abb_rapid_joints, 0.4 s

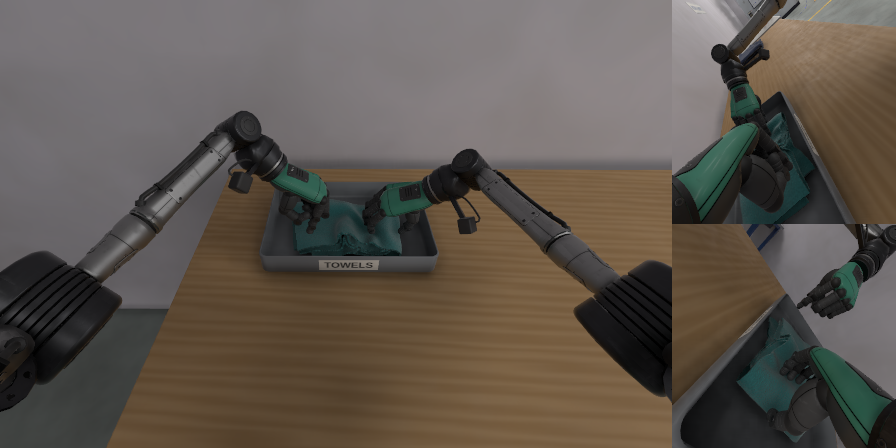R joints 65 20 -48 44 92 -66 -92, 653 -115 36, 28 12 -95, -2 99 12, 52, tips 15 14 124, 21 80 125, 4 80 125, -12 81 121, -27 83 110. L joints 66 15 -44 56 77 -82 -62, 595 52 93, 0 1 -100, -3 100 1, 0, tips 22 -45 80, 17 -48 125, 6 -43 74, -10 -40 66, -22 -39 59. Torso joints 259. Base. Head 0 36. Camera 135 0 519, 74 0 -67, 0 -100 0
T_ROB_R: MoveAbsJ [64.7,19.9,-48.0,44.1,92.0,-65.9,-92.4], vmax, fine, tool0;
T_ROB_R: g_MoveTo 51.6;
T_ROB_R: Set_thumb [15.1,13.6,124.1];
T_ROB_R: Set_index [21.2,80.0,125.1];
T_ROB_R: Set_middle [3.8,80.4,124.9];
T_ROB_R: Set_ring [-12.5,81.1,121.3];
T_ROB_R: Set_little [-27.4,83.1,109.5];
T_ROB_L: MoveAbsJ [66.2,14.8,-44.3,56.2,77.3,-82.4,-62.3], vmax, fine, tool0;
T_ROB_L: g_MoveTo 0.0;
T_ROB_L: Set_thumb [21.5,-44.6,80.0];
T_ROB_L: Set_index [17.2,-47.7,124.5];
T_ROB_L: Set_middle [6.2,-43.4,74.2];
T_ROB_L: Set_ring [-10.0,-40.0,66.3];
T_ROB_L: Set_little [-22.3,-39.1,59.4];
Set_torso [259.2];
Set_base [0.0,0.0,0.0];
Set_head [-0.1,35.9];

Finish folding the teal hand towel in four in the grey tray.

T_ROB_R: MoveAbsJ [64.7,19.5,-47.7,43.0,92.4,-66.0,-93.3], vmax, fine, tool0;
T_ROB_R: g_MoveTo 49.4;
T_ROB_R: Set_thumb [15.1,16.5,124.4];
T_ROB_R: Set_index [21.2,79.0,125.1];
T_ROB_R: Set_middle [3.8,80.7,124.9];
T_ROB_R: Set_ring [-12.5,76.1,121.3];
T_ROB_R: Set_little [-27.4,79.0,109.5];
T_ROB_L: MoveAbsJ [66.2,14.8,-44.3,56.2,77.4,-82.4,-62.3], vmax, fine, tool0;
T_ROB_L: Set_index [16.7,-48.1,124.6];
T_ROB_L: Set_middle [6.3,-43.1,74.4];
T_ROB_L: Set_ring [-10.0,-40.0,66.5];
T_ROB_L: Set_little [-22.3,-38.6,60.1];
Set_base [0.0,-0.1,0.0];
